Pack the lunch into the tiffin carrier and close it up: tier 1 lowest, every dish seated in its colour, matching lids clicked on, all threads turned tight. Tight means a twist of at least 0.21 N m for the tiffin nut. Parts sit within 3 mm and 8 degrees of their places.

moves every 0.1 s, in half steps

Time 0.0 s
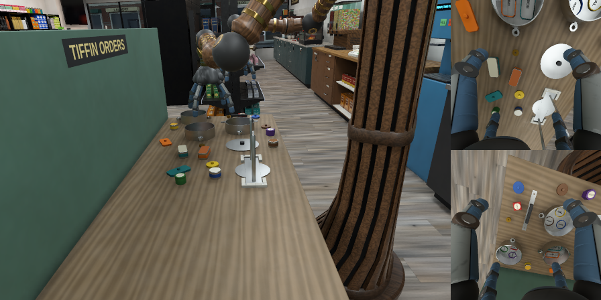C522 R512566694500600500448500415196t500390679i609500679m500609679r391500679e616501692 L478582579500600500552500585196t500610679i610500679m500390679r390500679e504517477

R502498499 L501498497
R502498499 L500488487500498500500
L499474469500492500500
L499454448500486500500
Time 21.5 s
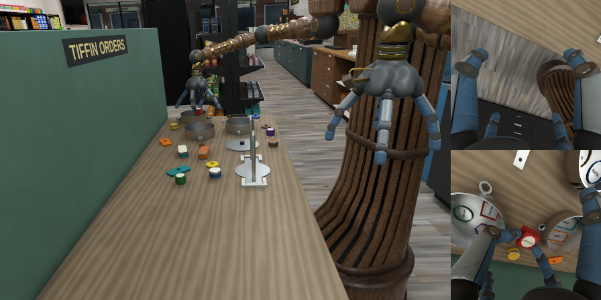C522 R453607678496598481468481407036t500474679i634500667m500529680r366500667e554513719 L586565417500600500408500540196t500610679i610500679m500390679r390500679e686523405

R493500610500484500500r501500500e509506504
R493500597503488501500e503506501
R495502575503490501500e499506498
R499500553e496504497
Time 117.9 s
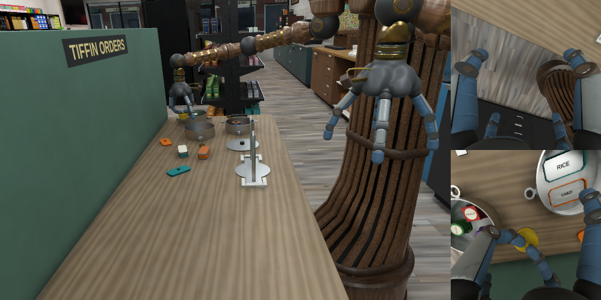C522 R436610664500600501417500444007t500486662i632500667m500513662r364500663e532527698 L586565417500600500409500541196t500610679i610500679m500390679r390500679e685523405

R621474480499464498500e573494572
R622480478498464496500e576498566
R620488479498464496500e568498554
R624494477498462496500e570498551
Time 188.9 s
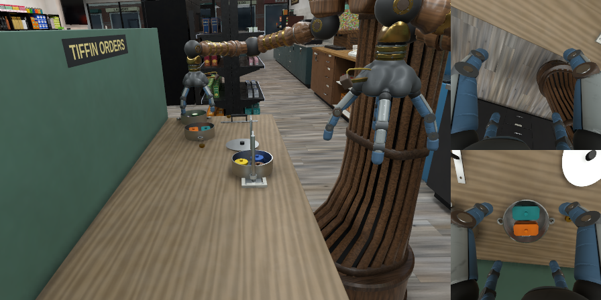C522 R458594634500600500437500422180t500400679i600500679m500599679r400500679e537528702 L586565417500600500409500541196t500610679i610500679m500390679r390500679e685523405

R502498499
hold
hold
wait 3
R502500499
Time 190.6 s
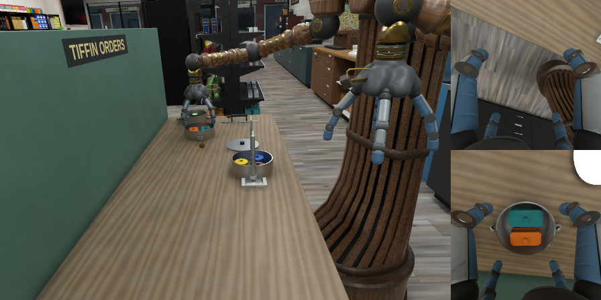C522 R459611633500600500437500422180t500400679i600500679m500599679r400500679e538537700 L585565417500600500409500541196t500610679i610500679m500390679r390500679e685523405

R503556501e504528491
R503540501e502522492
R503528501e502516495
R501520502e500508496
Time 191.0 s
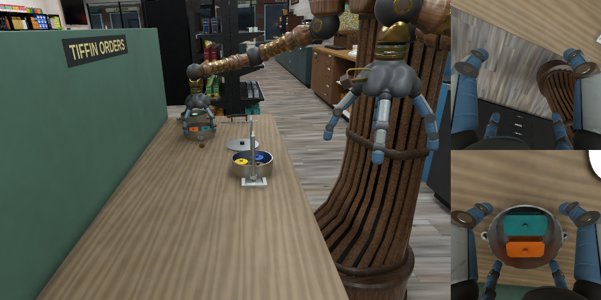C522 R459621633500600500437500422180t500400679i600500679m500599679r400500679e539542699 L586565417500600500409500541196t500610679i610500679m500390679r390500679e685523405

hold
hold
R503500501
hold
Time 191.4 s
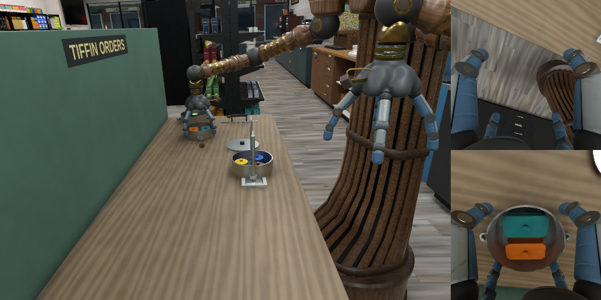C522 R459623633500600500437500422180t500400679i600500679m500599679r400500679e539542699 L586565417500600500409500541196t500610679i610500679m500390679r390500679e685523405

Rt500504500i497500500m500498500r502500500
Rt500506500i495500500m500495500r504500500
hold
Ri495500500m500495500r504500500
Ri495500500m500495500r504500500
Rt500501500i495500500m500495500r504500500
Rt500502500i495500500m500495500r504500500
Rt500503500i495500500m500495500r504500500
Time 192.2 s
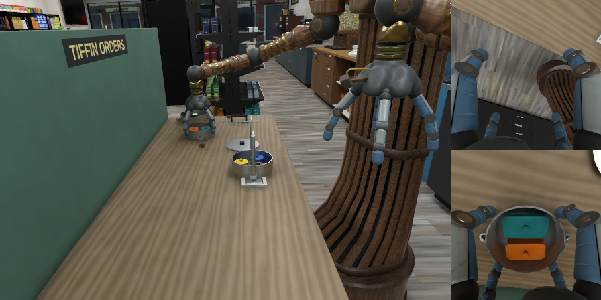C522 R459623633500600500437500422162t500408679i589500679m500589679r408500679e539542699 L586565417500600500409500541196t500610679i610500679m500390679r390500679e685523405

Rt500503500i495500500m500495500r504500500
Rt500503500i495500500m500499500r504500500
Rt500503500i499500500m500501500r499500500
Rt500504499i501500500r499500500
R501498502498500501500t500500499i498500500m500498500r501500500
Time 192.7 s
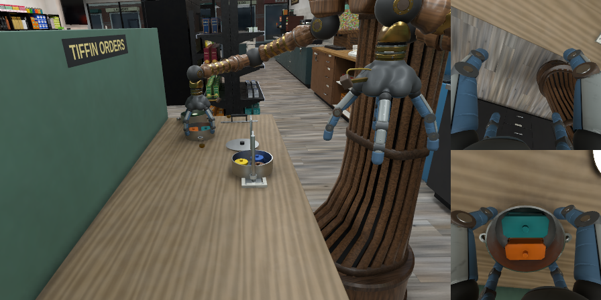C522 R459623633500600500437500422158t500411679i588500679m500589679r409500679e539542699 L586565417500600500409500541196t500610679i610500679m500390679r390500679e685523405

Rt500508501i484500501m500484501r515500501
Rt500518501i469500499m500470500r529500500
Rt500526500i460500497m500461498r539500498
hold
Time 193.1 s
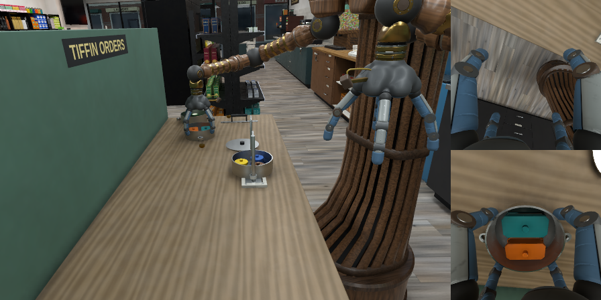C522 R459623633500600500437500422153t500413679i585500679m500586679r412500679e539543699 L586565417500600500409500541196t500610679i610500679m500390679r390500679e685523405

hold
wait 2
R503478501
R504458498500498500500
R508440489500492500500
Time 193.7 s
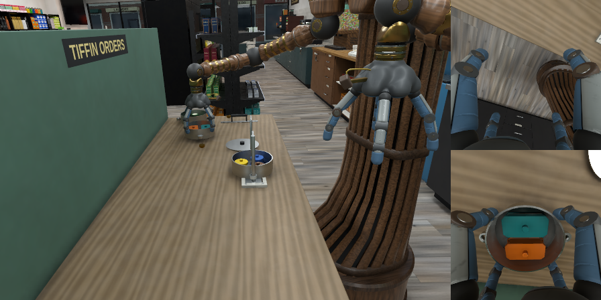C522 R459619633500600500438500422154t500413679i585500679m500586679r412500679e539541700 L585565417500600500409500541196t500610679i610500679m500390679r390500679e685523405

R515432478500482500500
R523436463500470500500e483466498
R531446447500458500500e477466492
R538450432500446500500e475470486
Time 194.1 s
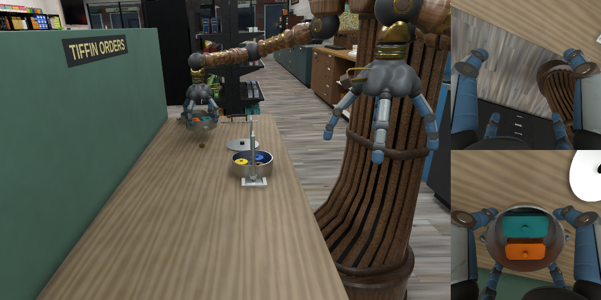C522 R463606625500600500456500410154t500413679i585500679m500586679r412500679e536534700 L586565417500600500409500541196t500610679i610500679m500390679r390500679e685523405

R544450422500440500500e468468479
R547446418500436500500e466468475
R550446419499436498500e463468470
R549446417499436498500e460468464
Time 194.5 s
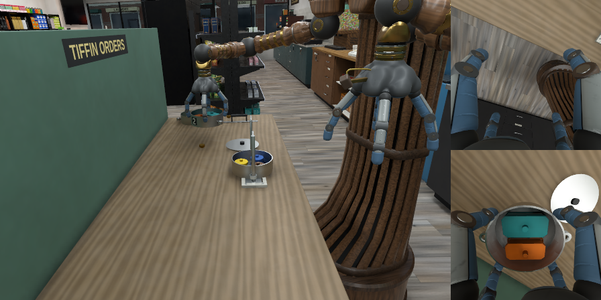C522 R473596607500600500503500400154t500413679i585500679m500586679r412500679e529527695 L585565417500600500409500541196t500610679i610500679m500390679r390500679e685523405

R548446415499436498500e460470460
R547444418500436500500e458466456
R547446418500434500500e458466452
R549446417499436498500e459470449
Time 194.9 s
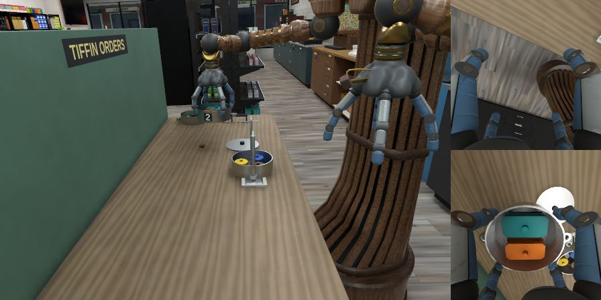C522 R482586591499600500545501411154t500413679i585500679m500586679r412500679e521520686 L585565417500600500409500541196t500610679i610500679m500390679r390500679e685523405

R547444418497436499500e461468444
R548446420499436498500e461472435
R548446420500436500500e461468432
R546450421498438501500i462499497m501464497e464468429
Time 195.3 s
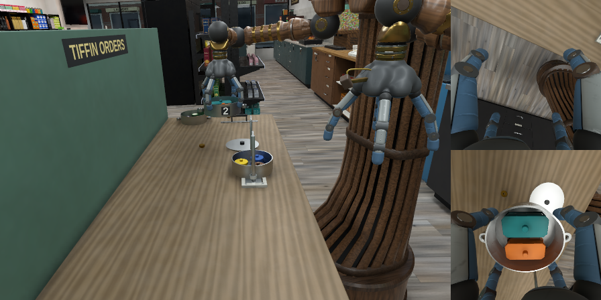C522 R493574570500600500586500449154t500413679i585500679m500586679r412500679e512513672 L586565417500600500409500541196t500610679i610500679m500390679r390500679e685523405

R545452424497440499500e468474428
R545462424499440498500e470478427
R547476423500438500500e473488424
R549482417500436500500e474492414
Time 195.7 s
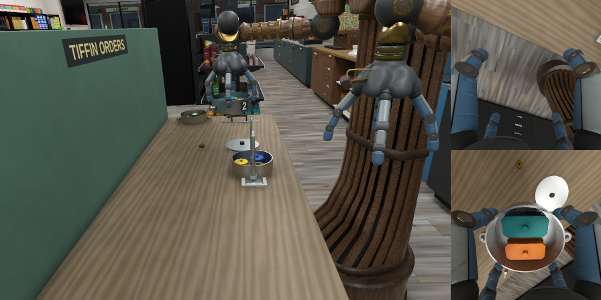C522 R502567554500600500599500488154t500413679i585499679m501586679r412500679e505508655 L586565417500600500409500541196t500610679i610500679m500390679r390500679e685523405

R548482415497434499500e479490409
R549484417497434499500e483494409
R547484423498438501500e487492416
R542500434500446500500e492502425
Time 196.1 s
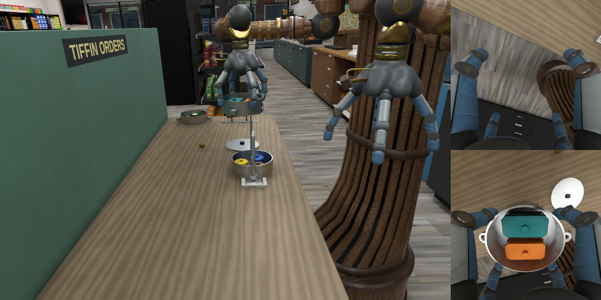C522 R513564533500600500590500544154t500413679i585499679m501586679r413500679e501506636 L586565417500600500409500541196t500610679i610500679m500390679r390500679e685523405

R534512445500456500500e495510439
R526520459498466501500e498512454
R520520469498474501500e500514462
R512508484497486499500e500504479
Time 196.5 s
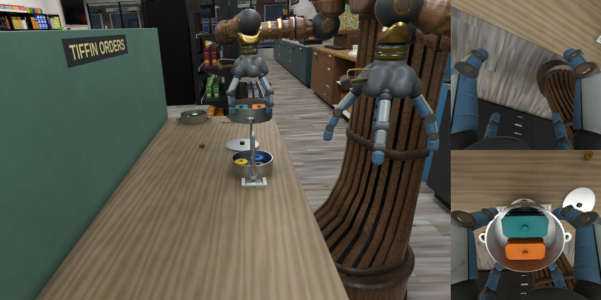C522 R519568523500600501574499567154t500413679i585499679m501586679r413500679e501508624 L585565417500600500409500541196t500610679i610500679m500390679r390500679e685523405

Re500500496
hold
hold
hold
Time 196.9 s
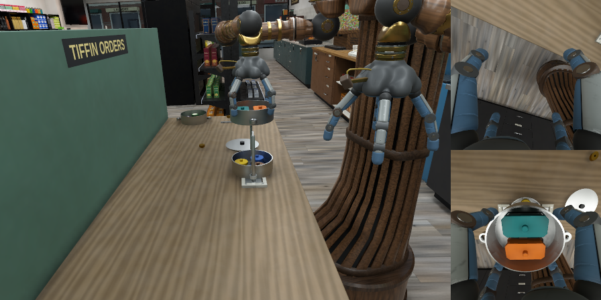C522 R520569522501600500573499569154t500413679i585499679m501586679r413500679e501508624 L586565417500600500409500541196t500610679i610500679m500390679r390500679e685523405

R501496502
hold
hold
R503494505m500464498r537499498
hold
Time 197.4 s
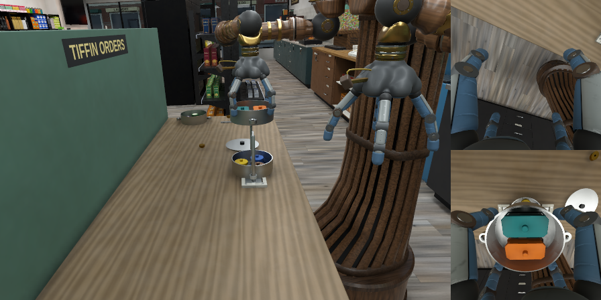C522 R520569522501600500573499568154t500413679i585499679m500586679r412500679e501508624 L586565417500600500409500541196t500610679i610500679m500390679r390500679e685524405

hold
hold
R499516503501502502500
R499538503
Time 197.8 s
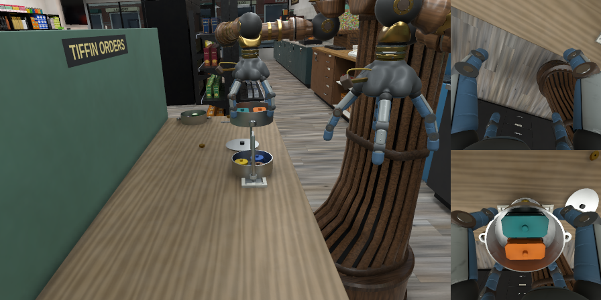C522 R519572522500600501573499568154t500413679i585499679m500586679r412499679e501509624 L586565417500600500409500541196t500610679i610500679m500390679r390500679e685524405

R502548504500502500500
R502546504
R502538504498502501500e502518499
R502524504
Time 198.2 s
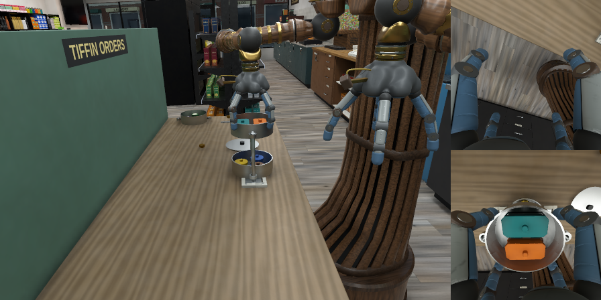C522 R519582522501600500574500567154t500413679i585499679m500586679r412500679e501515625 L585565417500600500409500541196t500610679i610500679m500390679r390500679e685524405

R502510504
hold
hold
R501518502
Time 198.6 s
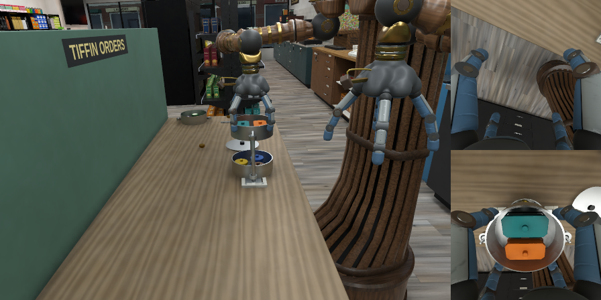C522 R519584522500600500574500567154t500413679i585499679m500586679r412500679e501516625 L586565417500600500409500541196t500610679i610500679m500390679r390500679e685524405

R501544502
R499564503
R499568503e505536497
R502566504e506534494
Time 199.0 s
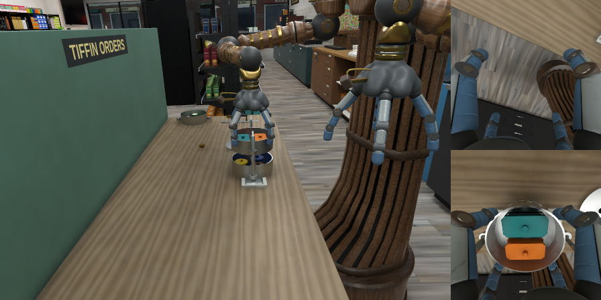C522 R519597522501600500574500567154t500413679i585499679m501586679r412500679e502524625 L586565417500600500409500541196t500610679i610500679m500390679r390500679e685524405

R502556504e506530494
R501540502e504522495
R502524504e504516498
R502510504e502506495
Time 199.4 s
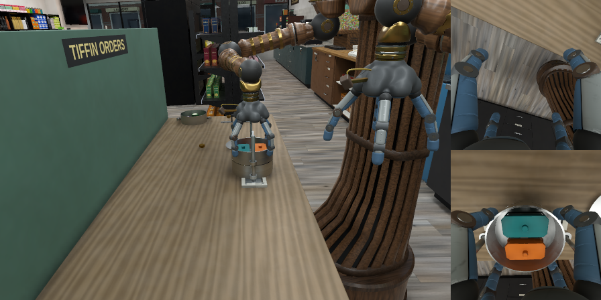C522 R519608522500600500574500567154t500413679i585499679m501586679r412500679e503529625 L586565417500600500409500541196t500610679i610500679m500390679r390500679e685524405

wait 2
R499500503t500513500i480500500m500482500r519499500
Rt500501500i499500500m500500501r500500501
Rt500499500i501500500m500501500r499500500
Rt500498500i502500500m500501500r499500500
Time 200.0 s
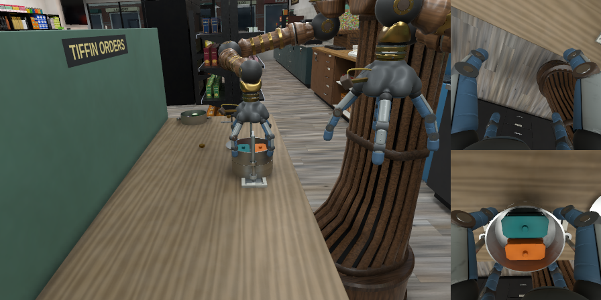C522 R519608522500600500574500567156t500412679i586500679m500587679r410500679e503529625 L586565417500600500409500541196t500610679i610500679m500390679r390500679e685524405

Rt500498500i502500500m500501500r499500500
Rt500497500i503500500m500502500r499500500
Rt500492500i508500500m500508500r492500500
Rt500490500i511500500m500511500r488500500
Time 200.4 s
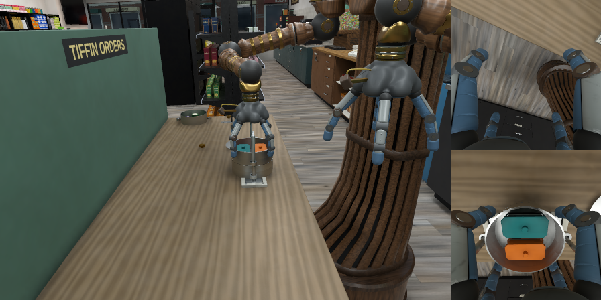C522 R519608522500600500574500567169t500405679i593500679m500593679r405500679e503529625 L586565417500600500409500541196t500610679i610500679m500390679r390500679e685524405

Rm500509500r491500500
Rt500497500r498500500
hold
hold
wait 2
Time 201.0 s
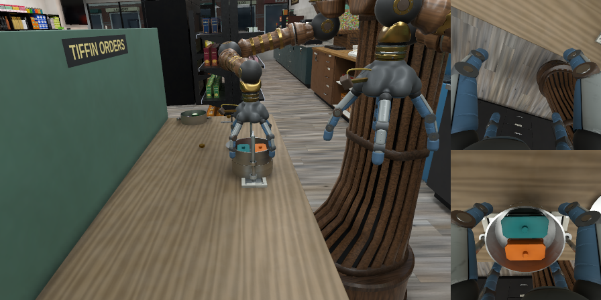C522 R519608522500600500574500567181t500400679i599500679m500600679r400500679e503529625 L586565417500600500409500541196t500610679i610500679m500390679r390500679e685524405

R501478502
R501454502
R502430504
R504410503
